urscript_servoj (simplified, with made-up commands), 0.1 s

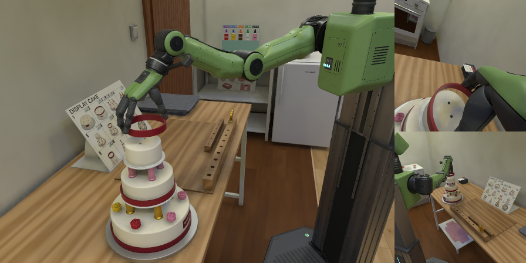R joints 74 -14 42 -79 -6, 751 16 352, 0 0 -100, 95 32 0, 96, tips 14 -17 121, 21 107 124, 4 105 125, -12 100 122. Torso joints 769. Base. Camera 854 747 676, -29 -85 -44, -94 34 -3
servoj([1.2861, -0.2454, 0.7381, -1.3855, -0.1116])
rq_move(0)
set_thumb([0.014, -0.017, 0.121])
set_index([0.021, 0.107, 0.124])
set_middle([0.004, 0.105, 0.125])
set_ring([-0.012, 0.100, 0.122])
set_torso([0.769])
set_base([0.000, 0.000, 0.0000])

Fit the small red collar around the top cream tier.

servoj([1.2996, -0.2410, 0.6978, -1.3614, -0.1100])
rq_move(10)
set_thumb([0.014, -0.001, 0.125])
set_index([0.020, 0.097, 0.127])
set_middle([0.004, 0.098, 0.126])
set_ring([-0.012, 0.099, 0.122])
set_base([-0.002, 0.000, 0.0095])
